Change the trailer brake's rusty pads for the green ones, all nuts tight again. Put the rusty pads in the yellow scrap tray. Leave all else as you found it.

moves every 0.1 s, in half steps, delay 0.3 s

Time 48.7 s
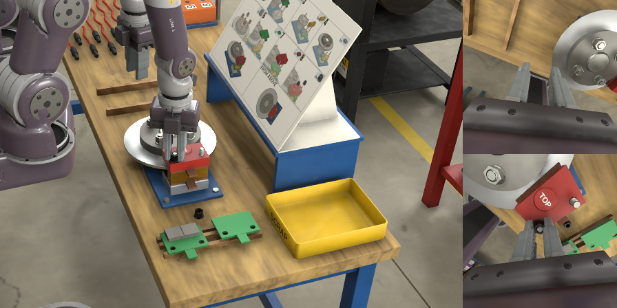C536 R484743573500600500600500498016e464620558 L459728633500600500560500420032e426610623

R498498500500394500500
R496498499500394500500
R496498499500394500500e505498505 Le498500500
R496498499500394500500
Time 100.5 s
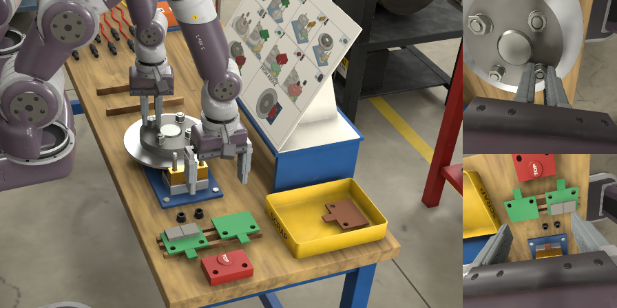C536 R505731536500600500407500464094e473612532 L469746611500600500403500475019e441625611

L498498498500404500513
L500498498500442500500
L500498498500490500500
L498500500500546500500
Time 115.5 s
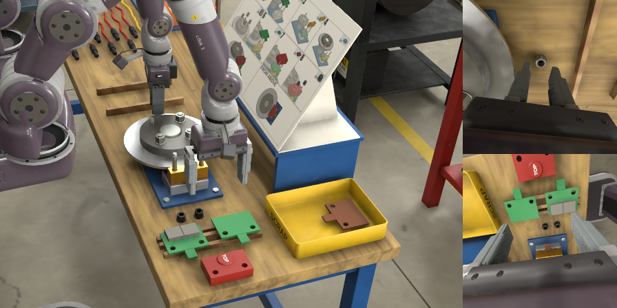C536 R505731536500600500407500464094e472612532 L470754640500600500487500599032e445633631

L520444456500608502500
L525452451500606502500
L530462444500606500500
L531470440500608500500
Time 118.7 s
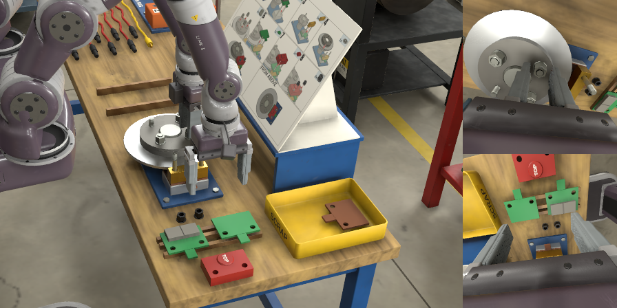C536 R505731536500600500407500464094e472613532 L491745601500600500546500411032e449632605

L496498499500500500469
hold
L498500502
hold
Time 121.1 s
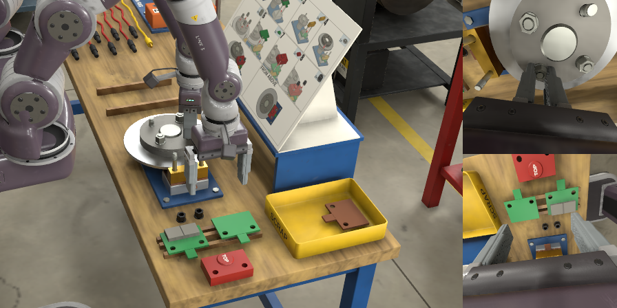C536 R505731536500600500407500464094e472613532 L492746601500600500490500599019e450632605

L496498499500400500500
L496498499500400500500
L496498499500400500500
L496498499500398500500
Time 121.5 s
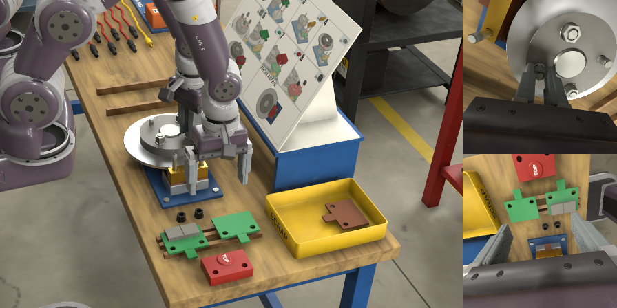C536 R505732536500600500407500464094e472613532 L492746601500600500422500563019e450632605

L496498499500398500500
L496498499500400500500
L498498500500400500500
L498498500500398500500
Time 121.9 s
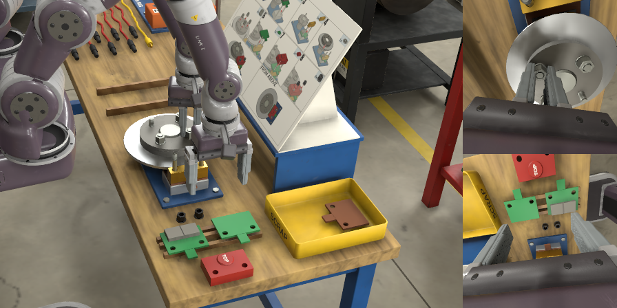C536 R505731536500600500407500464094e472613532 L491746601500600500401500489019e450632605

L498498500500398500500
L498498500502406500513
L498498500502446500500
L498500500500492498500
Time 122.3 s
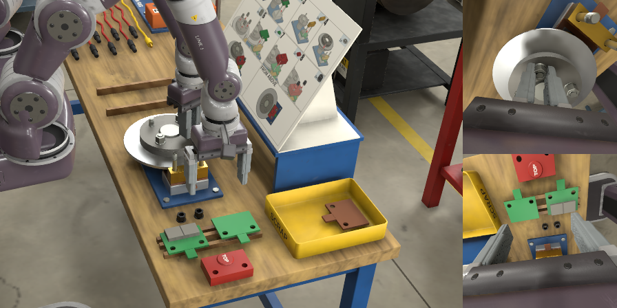C536 R505731536500600500407500464094e472613532 L491746601500600500437500422019e450632605

L498500502500546500500
L498498502500588500500
L498498502500606500500
L496498501500610500500
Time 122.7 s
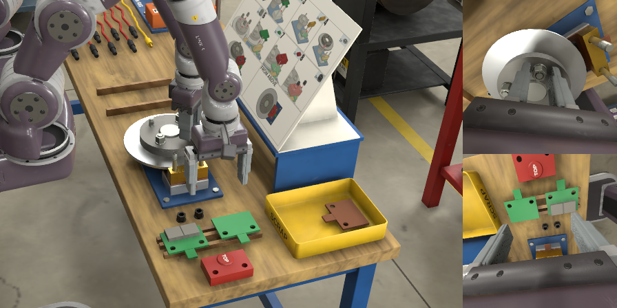C536 R505731536500600500407500464094e472613532 L491746601500600500459500409032e450632605

L498498500500610500500
L498498500500608502500
L498498502500608502500
L498498502498608500500
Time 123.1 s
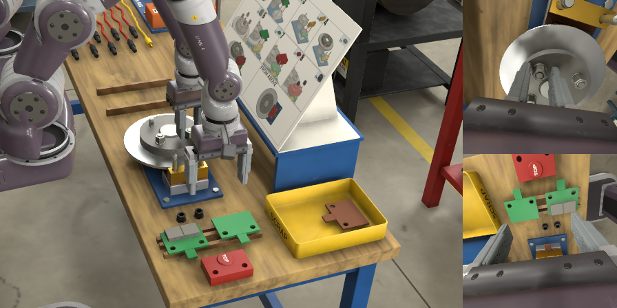C536 R505731536500600500407500464094e472613532 L491746601500600501410500456032e449632605

L498498502498608500500
L498500502500608500500
L498500500500608500500
L496498499500608502500
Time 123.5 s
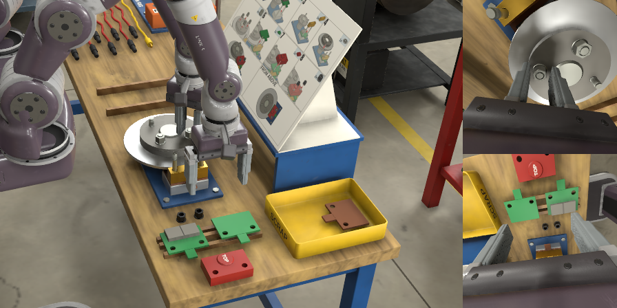C536 R505731536500600500407500464094e472613532 L491746601500600500411500546032e449632605

L496498501500610502500
L498498502500608500500
L498498502500608500500
L498498500500608500500
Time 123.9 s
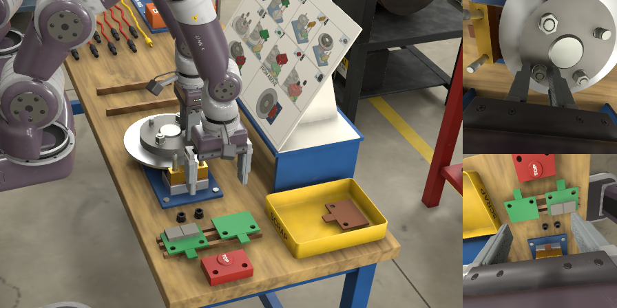C536 R505731536500600500407500464094e472613532 L491746601500600500475500597032e449632605

L498498500500608500500
L498498502500608500500
L498498502500608500500
L498498502500608500500
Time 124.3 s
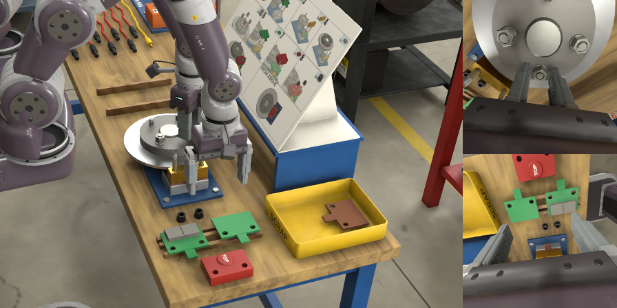C536 R505731536500600500407500464094e472613532 L491746601500600500556500583032e449632605

L498498500500608500500
L498498500500608500500
L498498502500608500500
L498498502500604500500
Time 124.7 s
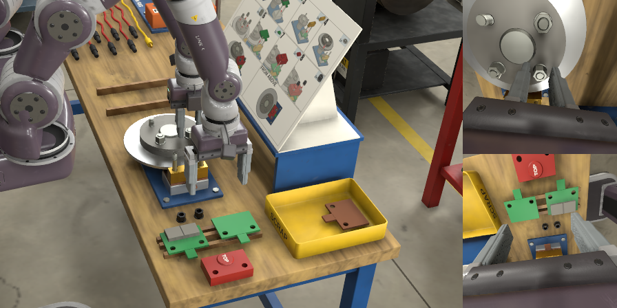C536 R505731536500600500407500464094e472613532 L491746601500600500599500515032e449632605

L498498502500584500500
L498500500500558500469
L498500500500530500500
L498498502498510500500
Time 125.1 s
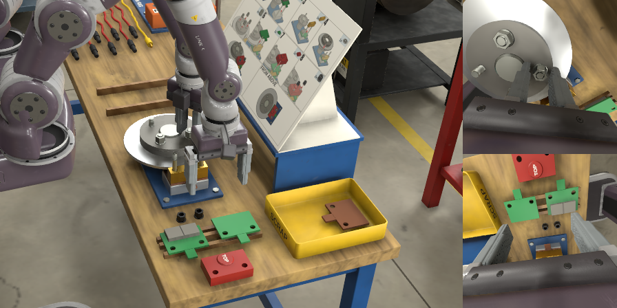C536 R505731536500600500407500464094e472613532 L491746601500600500580500440032e449632605

hold
L498498502500500500500
hold
hold
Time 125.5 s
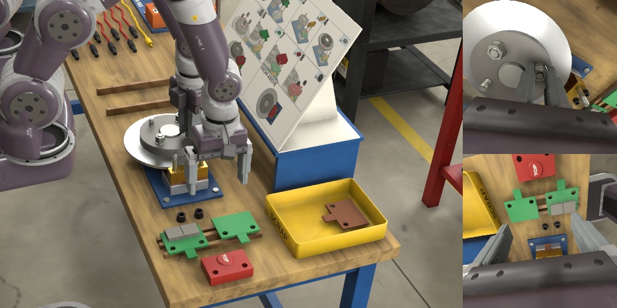C536 R505731536500600500407500464094e472613532 L491746601500600500566500425020e449633605

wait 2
L496498501500456500500
L496498501500410498500
L496498499500396498500
L496498499500396500500
L496498499500396500500
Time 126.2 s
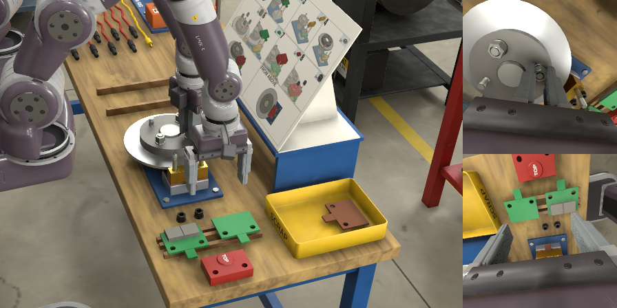C536 R505731536500600500407500464094e472613532 L491746601500600500576500435019e449633605

L498498500500396500500
L498498500500398500500
L498498500500396500500
L498498502500394500500
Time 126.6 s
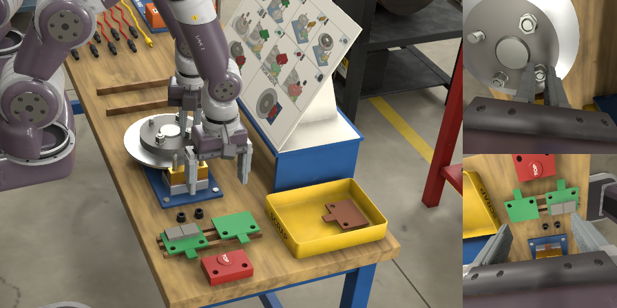C536 R505731536500600500407500464094e472613532 L491746601500600500600500509019e449632605

L498498502500396500500
L498498502500396500500
L498498502500394500500
L498498502500396500500
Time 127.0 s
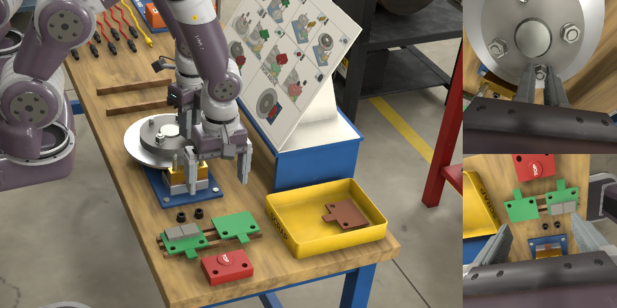C536 R505731536500600500407500464094e472613532 L491746601500600500563500578019e449633605

L498498502502396500500
L498498502502396500500
L498498502500396498500
L498498502500396498500
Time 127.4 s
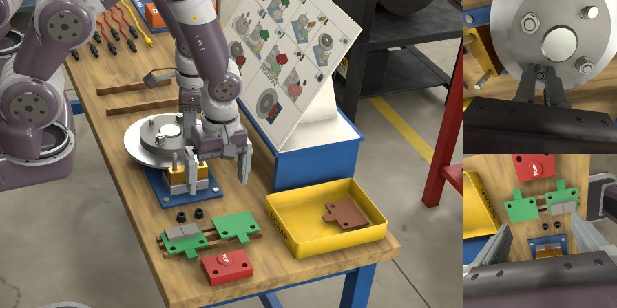C536 R505731536500600500407500464094e472613532 L491746601500600500487500599019e449633605

L498498502502396500500
L498498502502396500500
L498498502500396498500
Re498500500 L498498502500394498500e506494499
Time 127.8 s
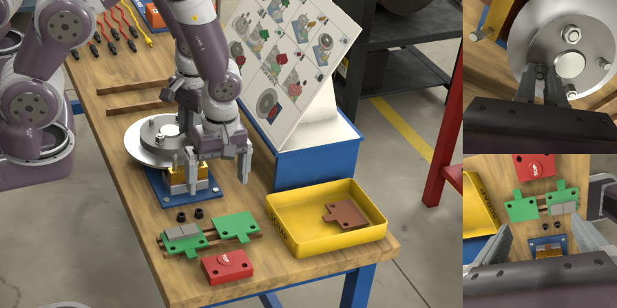C536 R505732536500600500407500464094e472613532 L491746601500600500420500560019e449633605

L498498502502396500500
L498498502502396500500
L498498502502396498500
L496498501500396498500
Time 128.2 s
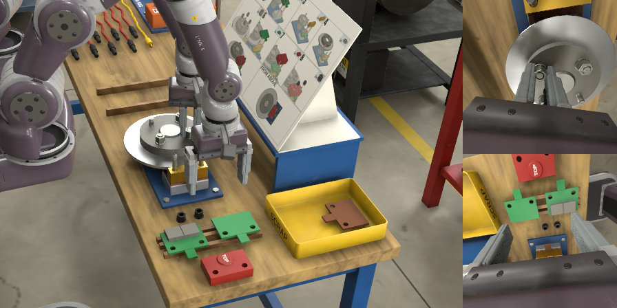C536 R505731536500600500407500464094e472613532 L491746601500600500401500483019e450632605

L496498501500404498513
L496498501502442500500
L496498501502490500500
L498498500500546498500
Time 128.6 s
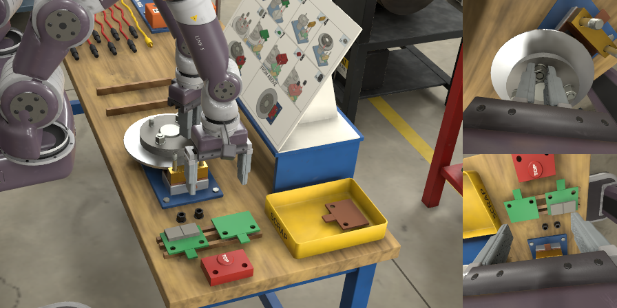C536 R505732536500600500407500464094e472613532 L491746601500600500444500417019e450632605

L500498500500590500500
L498498502500606500500
L498498502498608500500
L498498502500608500500
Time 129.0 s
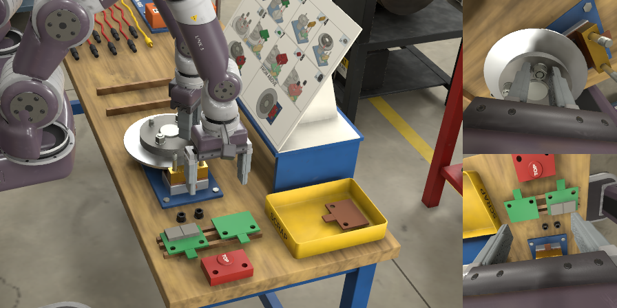C536 R505731536500600500407500464094e472613532 L491746601500600500453500412032e450632605

L498498502500608500500
L498498500500608502500
L498498500500608502500
L498500502500608500500
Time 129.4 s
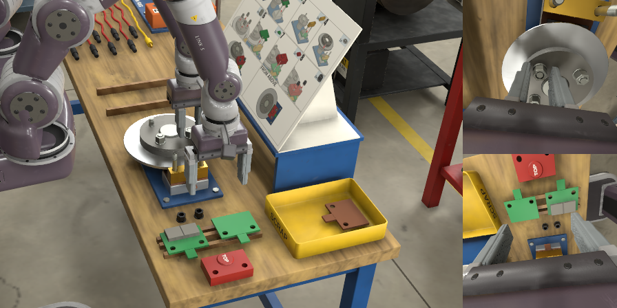C536 R505731536500600500407500464094e472613532 L491746601500600500406500466032e450632605

L498498502500608500500
L498498502500608500500
L498498500500608500500
L498498500500610502500
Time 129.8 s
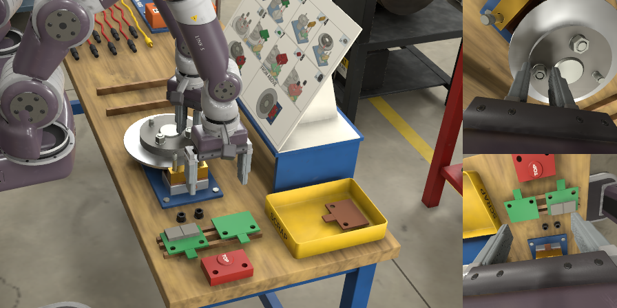C536 R505731536500600500407500464094e472613532 L491746601500600500417500555032e450632605

L498498502500608502500
L498498502500608500500
L498498500500608500500
L498498500500608500500
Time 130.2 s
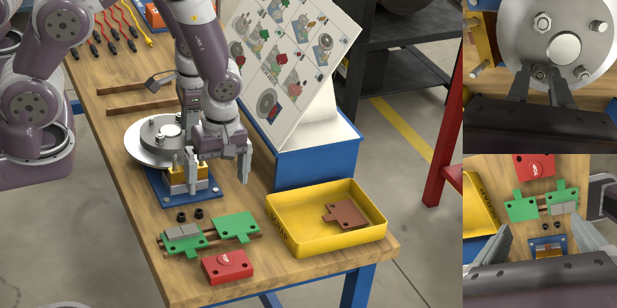C536 R505731536500600500407500464094e472613532 L491746601500600500486500599032e450632605

L498500502500608500500
L498500502500608500500
L498498502500608500500
L498498502500608500500
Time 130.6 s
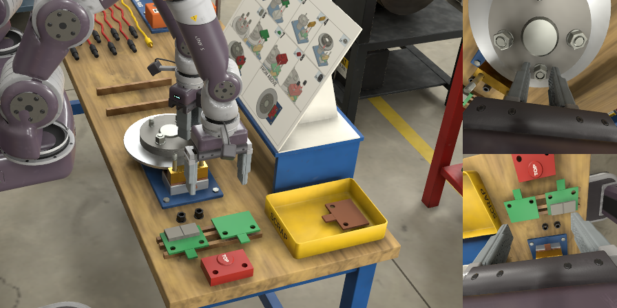C536 R505731536500600500407500464094e472613532 L491746601500600500556500583032e450632605

L496498499500608502500
L496498499500608502500
L498498502500604500500
L498498502500582500500
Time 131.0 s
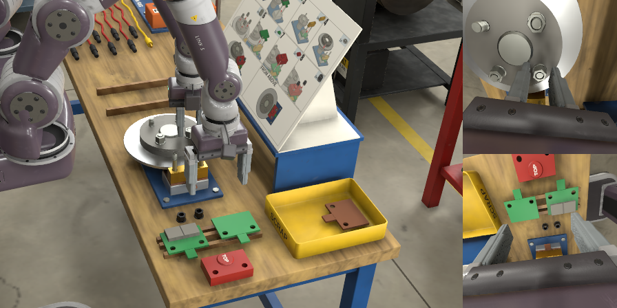C536 R505731536500600500407500464094e472613532 L491746601500600500600500504032e450632605

L498498502500554500469
L498498500498530500500
L498498502498512500500
hold
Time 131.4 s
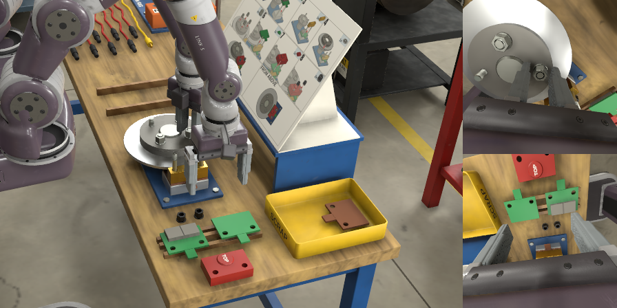C536 R505731536500600500407500464094e472613532 L491746601499600500576501435032e450632605

hold
L498498502500456498500
L498498502500410498500
L498498502500396500500
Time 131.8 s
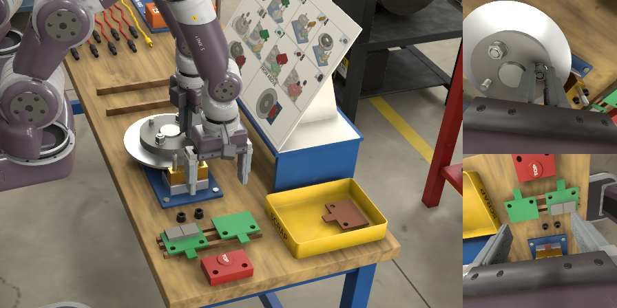C536 R505732536500600500407500464094e472613532 L491746601500600500566500425019e450632605

L498498502500396500500
L498498502500396500500
L498498502500396500500
L498498502500396498500
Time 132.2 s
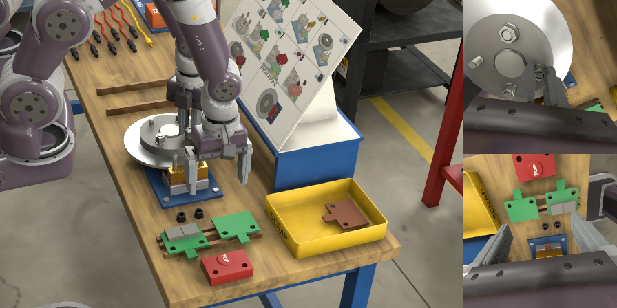C536 R505731536500600500407500464094e472613532 L491746601500600500595500469019e450632605

L498498502500396500500
L498498502500396500500
L498498502500396498500
L498498502500396500500
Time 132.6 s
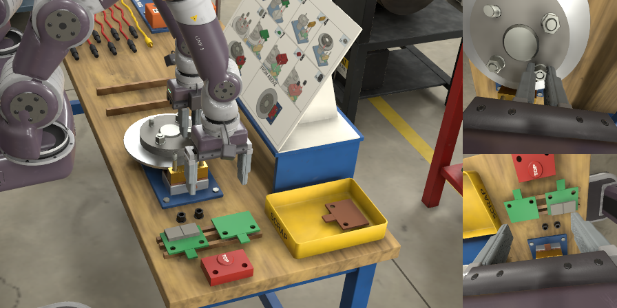C536 R505731536500600500407500464094e472613532 L491745601500600500592500538019e449632605

L498498502500396500500
L498498502502396500500
L498498502502394500500
L498498502500394498500
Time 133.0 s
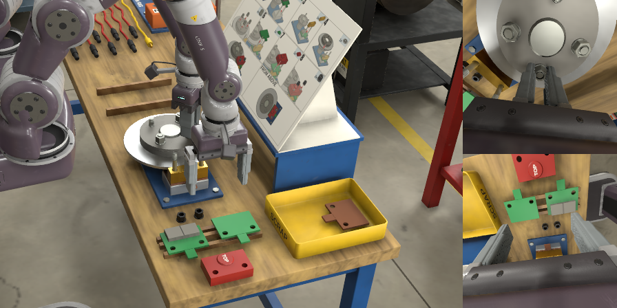C536 R505731536500600500407500464094e472613532 L491745601500600500527500596019e449632605

L498498502500396498500
L498498502502398498500
L498498502502396498500
L498498502500396500500
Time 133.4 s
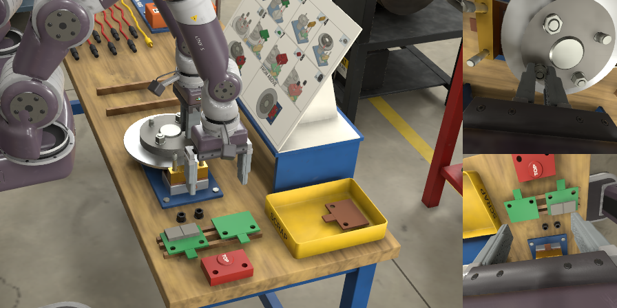C536 R505731536500600500407500464094e472613532 L491745601500600500449500586019e449632605

L498498502500394500500
L498498502500396498500
L498498502500396498500
L498498502500396500500
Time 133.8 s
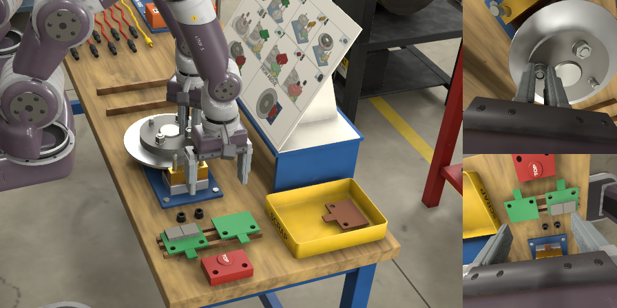C536 R505731536500600500407500464094e472613532 L491745601500600500403500523019e449632605

L498498502502394500500
L498498502502394498500
L498498502500404498513
L498498502500444500500
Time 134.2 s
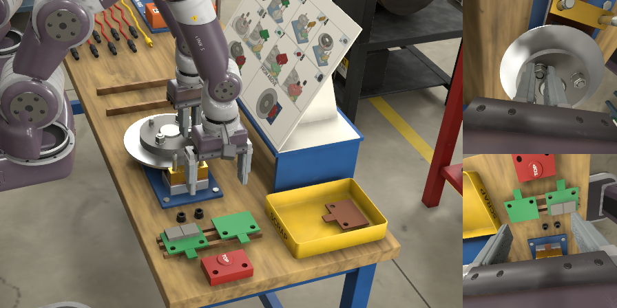C536 R505731536500600500407500464094e472613532 L491745601500600499416499446019e449632605

L496498499502492500500
L496498499502544498500
L498498500500586500500
L498500502500604500500
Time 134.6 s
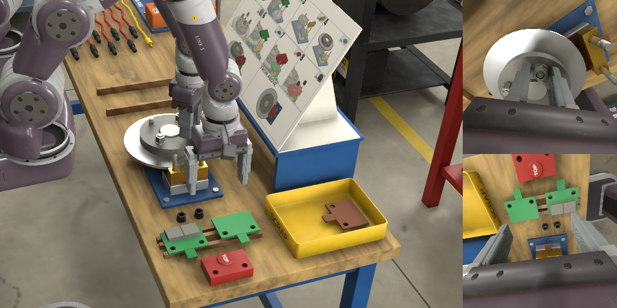C536 R505731536500600500407500464094e472613532 L491745601500600499466499406032e449632605

L498500502500606500500
L498498502500606500500
L498498502498606502500
L498498502500606502500
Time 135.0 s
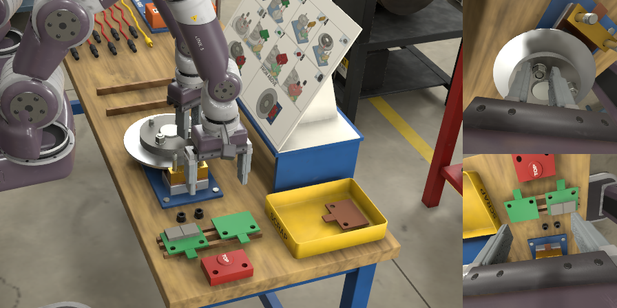C536 R505731536500600500407500464094e472613532 L491745601500600500422500437032e449632605

L498498500500606500500
L498498500500606500500
L498498502500604500500
L498498502500604502500
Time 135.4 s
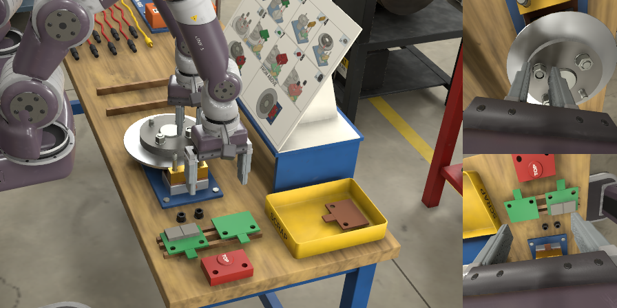C536 R505731536500600500407500464094e472613532 L491745601500600500401500513032e449632605

L498498502500604502500
L498498500500606500500
L498498500498606500500
L496500501500606500500
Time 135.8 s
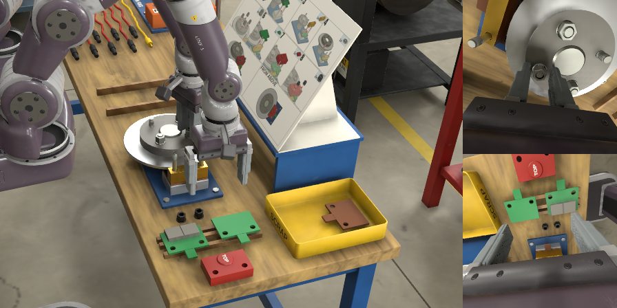C536 R505731536500600500407500464094e472613532 L491745601500600500441500581032e449632605

L498500502500604500500
L498498500500604500500
L498498500500604500500
L498498502500606500500
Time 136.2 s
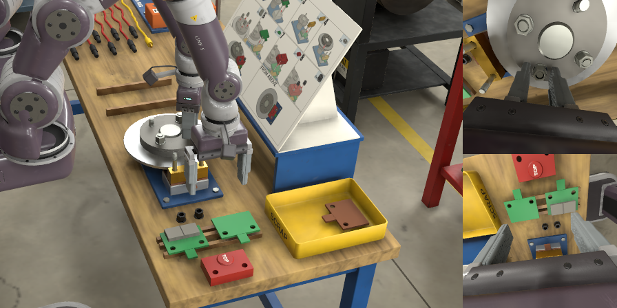C536 R505731536500600500407500464094e472613532 L491745601500600500519500598032e449632605

L498498502500600500500
L498498502500570500500
L498498500500538500469
L498498500500518500500
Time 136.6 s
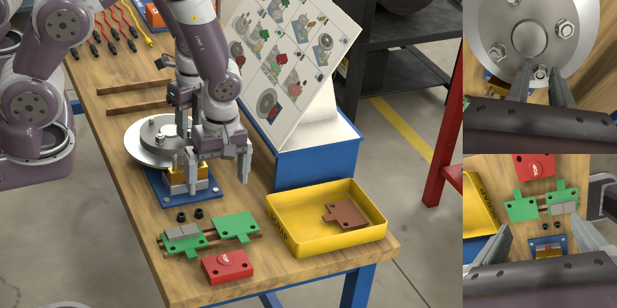C536 R505731536500600500407500464094e472613532 L491745601500600500584500554032e449632605

hold
L496498501500502500500
hold
hold
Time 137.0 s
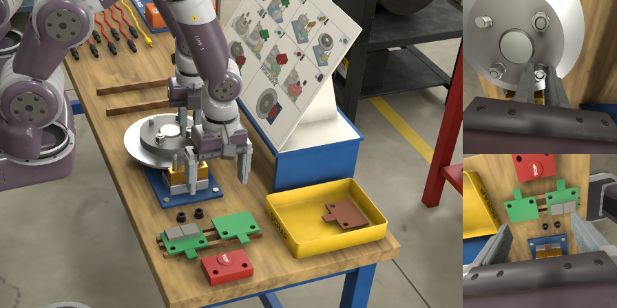C536 R505731536500600500407500464094e472613532 L491745601500600500598500520019e449632605

hold
hold
L498498502500454500500
L498498502500408500500
L498498502500396500500
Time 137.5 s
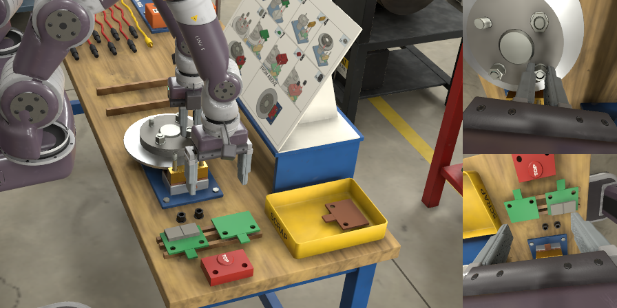C536 R505732536500600500407500464094e472613532 L491745601500600500598500519019e449632605

L498498502500396500500
L496496501500392500500
L496496501502394500500
Re500500500 L496496501502394500500e506494499
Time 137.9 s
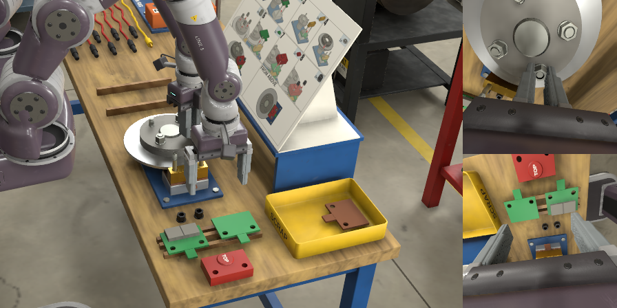C536 R505731536500600500407500464094e472613532 L491745601500600500566500575019e449632605

L496496501500394498500
L496496501500394498500
L496496501500392500500
L496496501500394500500
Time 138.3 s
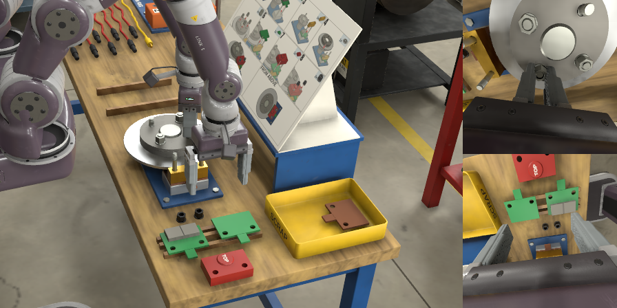C536 R506731536500600500407500464094e472613532 L491745601500600500491500600019e449632605

L496494501500394500500
L496494501500396500500
L496494501502396500500
L498494502502392500500
